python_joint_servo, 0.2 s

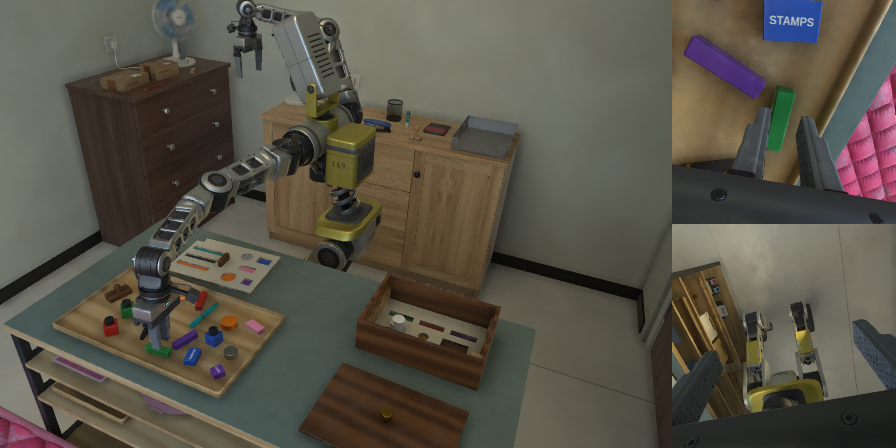R joints 156 15 -126 72 -29 103 -137, 390 -103 1246, 0 0 -100, 0 -100 0, 110. L joints 105 79 97 26 70 78 84, 30 819 881, -1 8 -100, -14 99 9, 23. Torso joints 357. Base. Camera -704 1466 1747, 36 -78 -51, -90 -44 4
right.servo_j([2.716, 0.263, -2.194, 1.251, -0.508, 1.803, -2.392])
right.gripper.move(0.110)
left.servo_j([1.828, 1.387, 1.699, 0.455, 1.216, 1.363, 1.465])
left.gripper.move(0.023)
torso.move(0.357)
base.move(0.000, 0.000, 0.000)

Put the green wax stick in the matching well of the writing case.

left.servo_j([1.772, 1.408, 1.853, 0.436, 1.126, 1.318, 1.482])
